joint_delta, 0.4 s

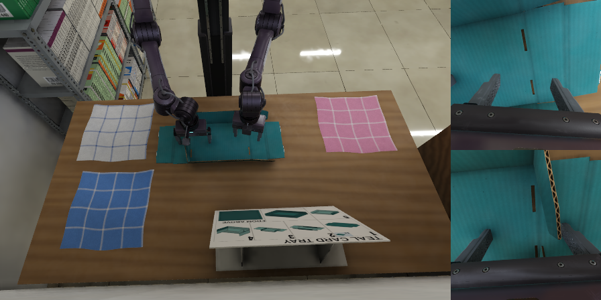R joints 15 5 -18 71 -55 -79 -109, 460 -106 15, 0 0 -100, -2 -100 0, 110. L joints 8 -3 -19 82 15 -91 -12, 474 105 57, -1 0 -100, 28 96 0, 80. Torso joints 876. Base. Camera 964 12 871, -47 0 -88, 5 100 -2

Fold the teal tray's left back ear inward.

R503507487490512514498501 L547499556472401483373465 B500500500
